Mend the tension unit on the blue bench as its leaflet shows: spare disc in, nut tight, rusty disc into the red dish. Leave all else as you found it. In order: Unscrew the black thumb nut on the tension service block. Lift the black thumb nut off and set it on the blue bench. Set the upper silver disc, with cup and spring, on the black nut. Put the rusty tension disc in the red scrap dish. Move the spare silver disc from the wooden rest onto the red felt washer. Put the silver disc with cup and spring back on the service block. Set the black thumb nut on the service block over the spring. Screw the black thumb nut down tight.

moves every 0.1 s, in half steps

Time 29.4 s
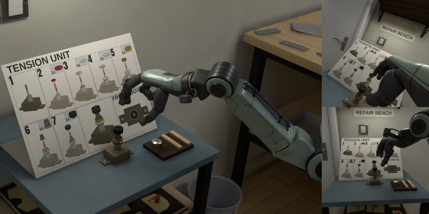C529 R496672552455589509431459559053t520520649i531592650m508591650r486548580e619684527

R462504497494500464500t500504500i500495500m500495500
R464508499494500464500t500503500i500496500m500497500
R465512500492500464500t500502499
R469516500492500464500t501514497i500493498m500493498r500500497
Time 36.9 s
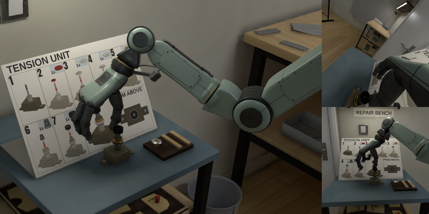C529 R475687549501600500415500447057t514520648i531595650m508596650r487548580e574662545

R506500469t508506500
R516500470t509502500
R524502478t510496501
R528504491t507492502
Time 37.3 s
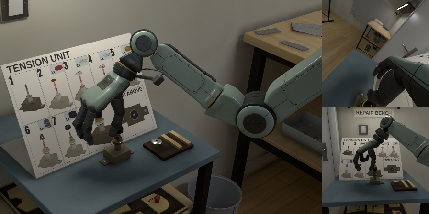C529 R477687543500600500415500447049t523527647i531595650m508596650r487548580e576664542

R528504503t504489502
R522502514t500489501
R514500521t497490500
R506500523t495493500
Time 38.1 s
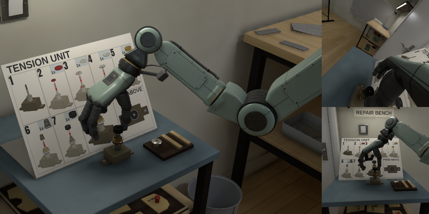C529 R479687550501600500415500448068t519508649i531595650m508596650r487548580e577664545

R476498500t495508500
R480498488t498509499
R487498481t501509499
R497500475t504508500
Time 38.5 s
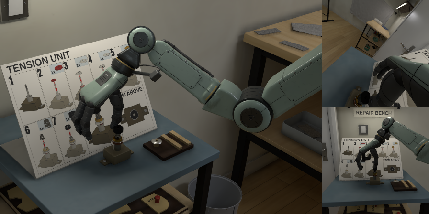C529 R475687549500600500415500448061t511515648i531595650m508596650r487548580e574662545

R505500471t507506500
R516500470t510505501
R525500474t513500501
R531502485t514494502
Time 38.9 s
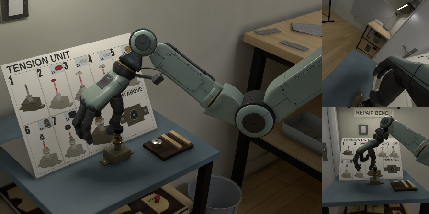C529 R477686543500600500415500447048t518529647i531595650m508596650r487548580e575664542

R531506500t511488502
R524504515t506487501
R514502523t501489501
R505502525t498493500
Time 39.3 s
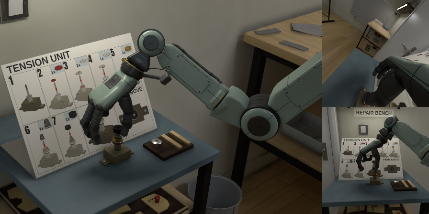C529 R481687546500600500415500448061t528516649i531595650m508596650r487548580e579666543

R498502524t495495500
R490500523t493498500
R482500521t492501500
R475500512t491504500
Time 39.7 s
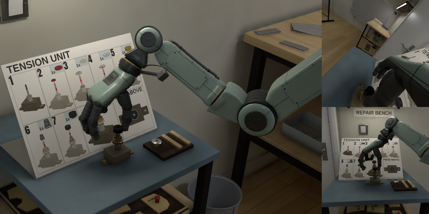C529 R479687550501600500415500448068t523508649i531595650m508596650r487548580e577664545

R474498499t493507500
R478498488t496509500
R486498479t499510500
R495500475t502510500
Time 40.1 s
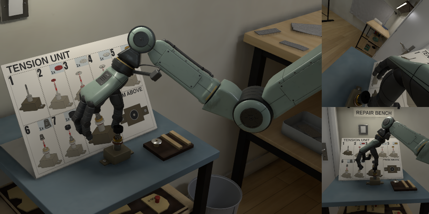C529 R475687549500600500415500448063t511513648i531595650m508596650r487548580e574662545

R503500470t506510500
R514500470t510507500
R524500472t514505501
R530502481t515498501
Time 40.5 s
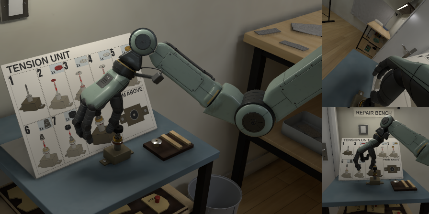C529 R477686543500600500415500447046t516531647i531595650m508596650r487548580e575663543

R532504494t514490502
R524506511t508486501
R516504523t503488501
R505500525t497492501
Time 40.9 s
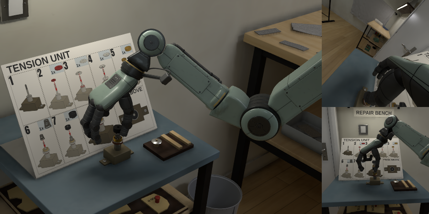C529 R482687546500600500415500448059t529517648i531595650m508596650r487548580e579666543

R496500524t494494501
R488500522t492497500
R480500521t491501500
R473498511t490505500
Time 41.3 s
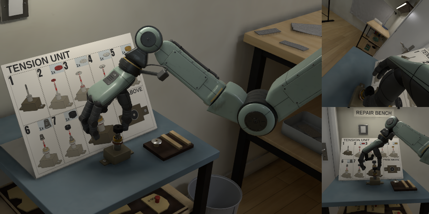C529 R479687551501600500414500448068t522509649i531595650m508596650r487548580e577664545

R474498499t492508500
R478500486t496509499
R486498479t499509499
R497498475t503508500
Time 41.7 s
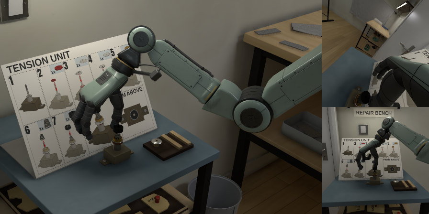C529 R475687549500600500415500448061t511515648i531595650m508596650r487548580e574662545

R503498470t506507500
R514500470t510505501
R524500472t513501501
R530502481t514494502
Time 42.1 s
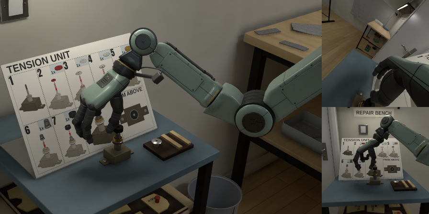C529 R477686543500600500415500447046t516530647i531595650m508596650r487548580e575664543

R531504496t514488502
R524506513t507486502
R514504523t502488501
R503500525t499492500
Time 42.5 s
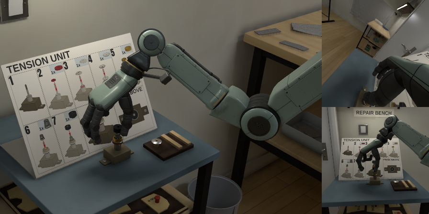C529 R481687546500600500415500448060t528516649i531595650m508596650r487548580e579666543

R498500524t496494500
R488500520t494498500
R481498517t493501500
R476500508t494504500
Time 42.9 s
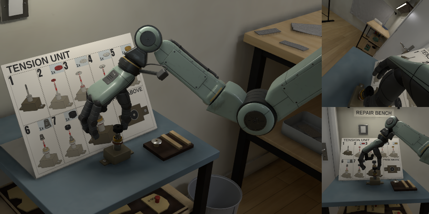C529 R479687551500600500415500448068t521508649i531595650m508596650r487548580e577664545

R476500500t496507499
R478498508t499508499
R480498519t501508500
R489498516t501504500
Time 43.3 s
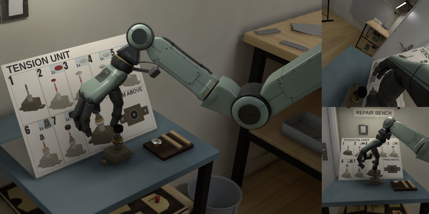C529 R474686553501600500415500448060t518517648i531595650m508596650r487548580e573661547

Rt501501501
hold
hold
R528500505t501503500i500496500m500496500
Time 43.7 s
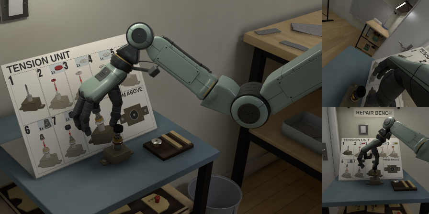C529 R475686553500600500415500448059t519517649i531595650m508596650r487548580e573660547

R553500510t501505500i500495500m500495500
R559496501i500495500m500495500
R552492485500504500500t500505500i500494500m500495500
R530496483500528500500t500504500i500494500m500495500
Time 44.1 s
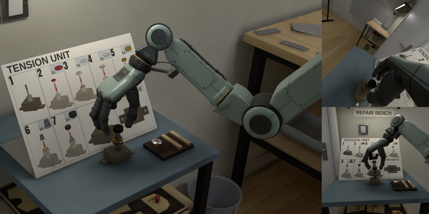C529 R486685552500600500412500452047t519522649i531588650m508589650r487548580e581667546

R508500491500554498500t500504500i500494500m500494500
R500500498500564498500t500505500i500494500m500494500
R500500498500562500500t500505500i500494500m500494500
R500498500500538502500t500505500i500494500m500494500
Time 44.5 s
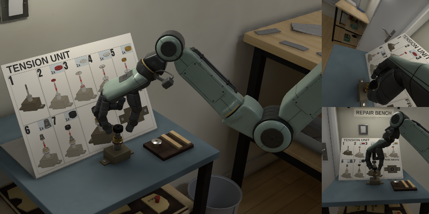C529 R487686552500600499400500495034t520528649i531581650m508582650r487548580e587672539

R500498500500512500500t500505500i500494500m500494500
Rt500505500i500494500m500494500
Rt500506500i500494500m500494500
Rt500506500i500494500m500494500
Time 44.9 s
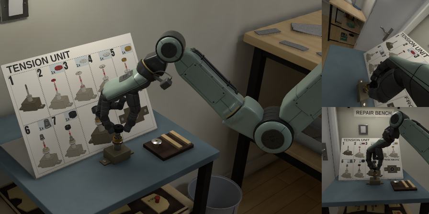C529 R487685552500600500400500497022t520534649i531574651m508574650r487548580e588672538

Rt500506500i500498500m500494500
Rt500505499i499497499m500498499
R500502500500498500500t501510497i499494498m500496497r500501497
R500500500500484500500t501516495i498491497m500493496r500500496
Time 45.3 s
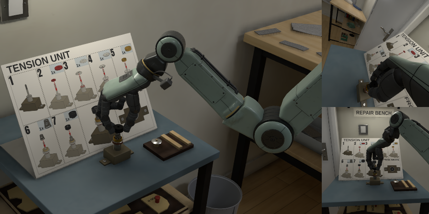C529 R487686552500600500400500494019t520535649i531573650m508573650r486549578e588672539

R500498500500468500500
R500498500500446500500t501517495i498490497m500491497r500500497
R502500500500426500500r500500497
R500498502500418500500r500500497
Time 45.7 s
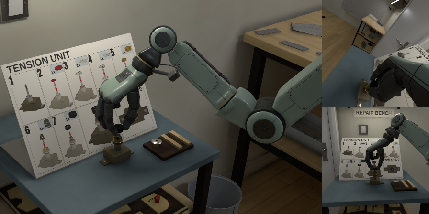C529 R487685552500600500413500450018t519536649i531572650m508573650r487549574e583669544

R500498502498414500500t502516495r500501497
R500498502498422500500r500501497
R500496500500442500500
R500490500500464500500t502516496r500501497
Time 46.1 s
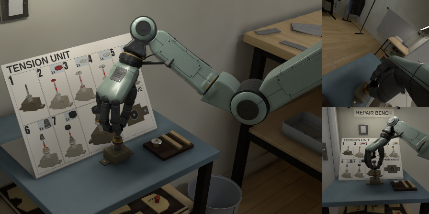C529 R487685552500600500449500414018t519536648i531572650m508573650r486550570e573660550

R500482500498482500500
R502476502
R500474500t502513497i499493498m499493497r500501498
R501474496500506498500t502512497i499494498m499494497
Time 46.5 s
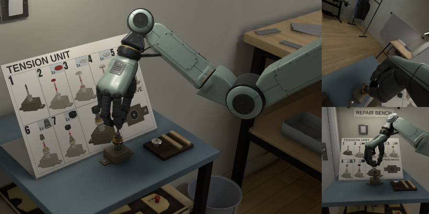C529 R487679552500600500453500412018t519535649i531571650m508573650r486551568e570656552

R500480490500514498500r500501499
R497488481500522500500
R497496471500530500500
R498502465500536500500t502514497i499493498m500494498
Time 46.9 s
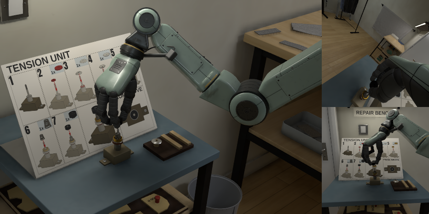C529 R486677547501600500437500423018t520535649i531571650m507572650r486552567e572659549

R499508463500538500500t502516496m500493498
R498512465500538500500t502517495i498492497m500492497
R496518467500538500500i498491497
R498522469502538502500
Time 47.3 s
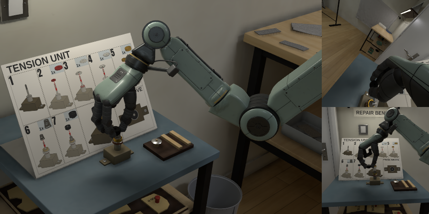C529 R485681539501600500416500445017t520536649i531572650m508573650r486552567e578666542

R499524471502538502500
R499528473500538500500
R498530477500538500500
R499534482500538500500
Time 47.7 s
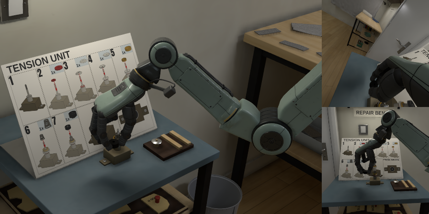C529 R485687534501600500404500472017t520536649i531571650m508573650r486552567e585671535

R499534486500536502500
R498536487502536502500
R500536490502538500500
R499536492500538500500
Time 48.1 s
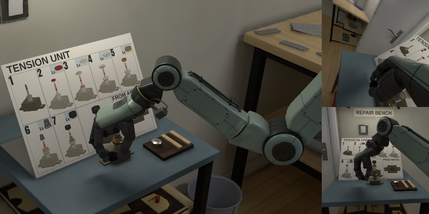C529 R484695531500600500400500501017t520536649i531571650m508573650r486552567e591675530

R499538494500538500500
R501538496500534500500
R502536498502526500500
R500532498502518500500t502515496i498492497
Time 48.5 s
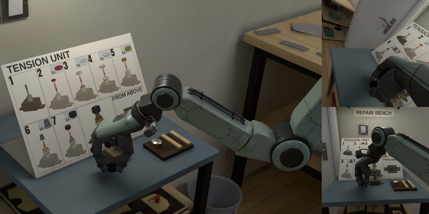C529 R485703531500600500403500525017t520536649i531571650m508573650r486552567e595677526

R500528500t502511497i498493498m500494497
R500522500
hold
hold
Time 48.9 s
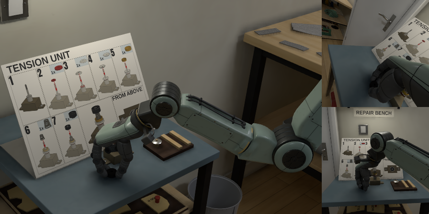C529 R484707531500600500404500526018t520535649i531572650m508572650r486552567e596677526

Rt501513497i499494498
hold
Rt501508499i499496499m500497499
Rt500501500i500499500m500499500
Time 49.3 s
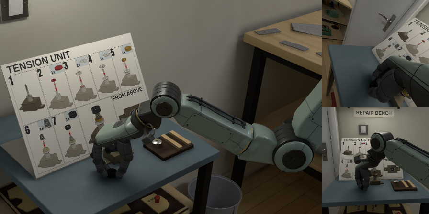C529 R484707530500600500404500526019t520534649i531572650m508573650r486552567e596677526

Rt500499500i500501500m500501500
hold
Rt500500499i500501500m500501500
Rt500499500i500502500m500501500
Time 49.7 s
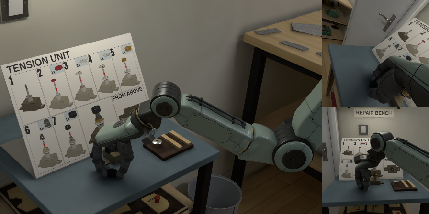C529 R484707530500600500404500526022t520533649i531573650m508574650r486552567e596677526

Rt501496500i500505500m500504500
Rt500492500i500512500m500511500r500498505
Rt500491500i500516499m500512500r500497507
Rt499494500i499515499m500508500r500498509
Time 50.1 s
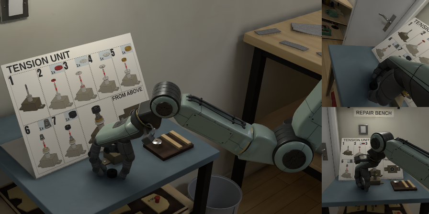C529 R484707530500600500404500526042t520525649i531586650m508585650r486549573e596677526

Rt500499500i499508499r500499507
Rt500501500i500499500r500500505
R500496500t500503500i500501501r500500503
R500486500t500502500i500498501
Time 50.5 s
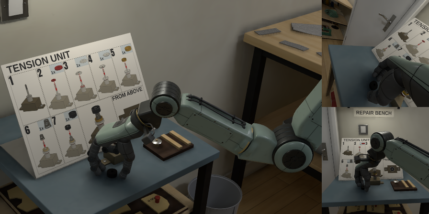C529 R484706530500600500404500526044t520525649i531590650m508586650r486549579e596677526

R500476500t500502500i500500501m500499500
R500468500t500506499i500497499m500497499r500500499
R500460502t499500500i500496500m501500500r500500501
R501448504500500502500t500499500m500501500
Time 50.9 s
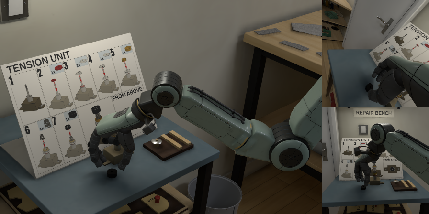C529 R484699531500600500403500526038t520528649i531587650m508585650r486549579e594676526

R502436513t500497500r500500501
R502428531502500502500m500501500
R505428550502500502500
R508444569499502504500
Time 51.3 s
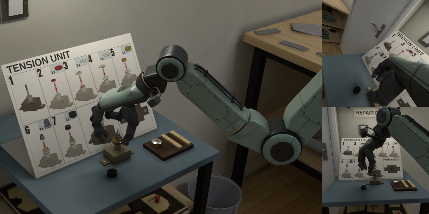C529 R485683539497600501404497526041t520526648i530586650m508586650r486549580e589674528

R509466575
R506492568502500502500
R503516547
R502540521
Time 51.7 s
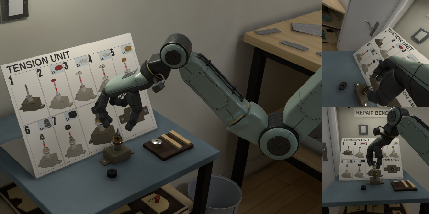C529 R487683552496600501404496527041t520526648i530586650m508586650r486549580e590674534

R501550504
R502552500
R500544500
R500530500500500500500
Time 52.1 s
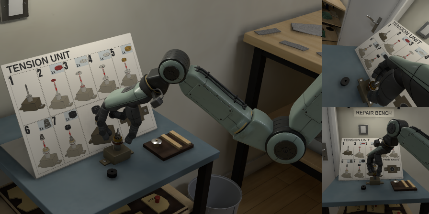C529 R487694552496600501404496527041t520526648i530586650m508586650r486549580e594676533

R500516500
R500506500
hold
hold
Rt500502500i500496500m500497500
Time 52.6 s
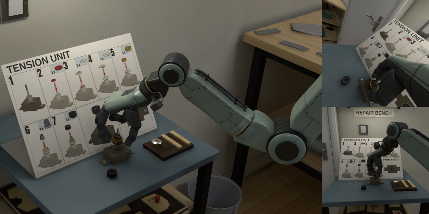C529 R487695552496600501404496527041t520526648i530586650m508586650r486549580e595677533

Rt500505500i500494500m500495500
Ri500494500m500495500
R502498500t500504500i500494499m500495500
Rt500503500i500494500m500495500
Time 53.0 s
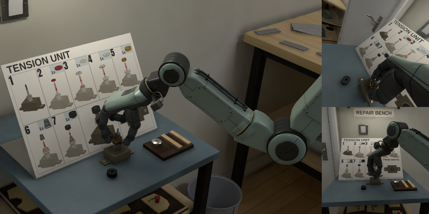C529 R487695552496600501404496527029t520531648i530578650m508580650r486549580e595677533

Rt500503500i500494500m500495500
Rt500504500i500495500m500495500
Rt500504500i500501499m500495500
Rt500502499i500497499m500499499r500500499
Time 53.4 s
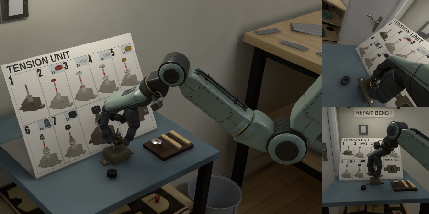C529 R487695552496600501404496527024t520533649i531576650m508576651r486549580e595677533

Rt500504499i499496499m500499499r500500496
R500498500t500503499
R500492500r500500496
R500484500i500497499r500501497
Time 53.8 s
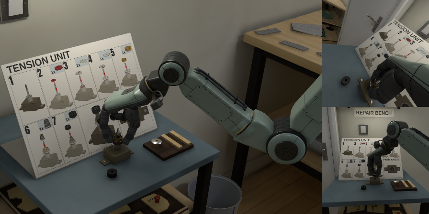C529 R487694552496600501404496527024t520533648i531575650m508576650r486549575e595677533

R500474500
R500468500
R502468500
R502470500
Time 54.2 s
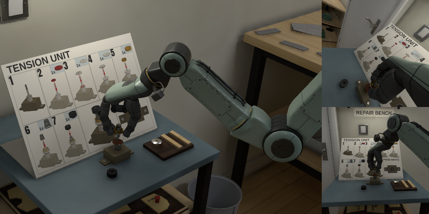C529 R487687552496600501404496527024t520533648i531575650m508576650r486550574e593675534

R500470500
R500472500
R500474500
R499476494r500500499
